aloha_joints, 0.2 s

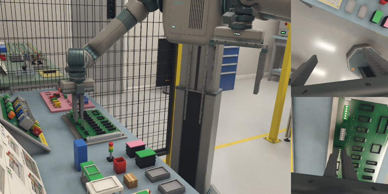R joints 32 35 -39 100 46 -103 160, 559 -274 51, 0 0 -100, -86 51 0, 11. L joints 76 58 -70 114 -94 100 -125, 541 335 299, 0 0 -100, 0 -100 0, 128. Torso joints 886. Base. Camera 1381 531 514, -82 -48 -30, -52 86 4
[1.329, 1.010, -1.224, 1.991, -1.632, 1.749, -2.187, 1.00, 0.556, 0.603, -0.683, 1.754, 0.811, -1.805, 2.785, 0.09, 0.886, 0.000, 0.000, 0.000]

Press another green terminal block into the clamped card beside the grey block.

[1.330, 1.005, -1.226, 1.984, -1.633, 1.751, -2.189, 1.00, 0.529, 0.602, -0.690, 1.727, 0.791, -1.761, 2.766, 0.00, 0.885, 0.000, 0.000, 0.000]
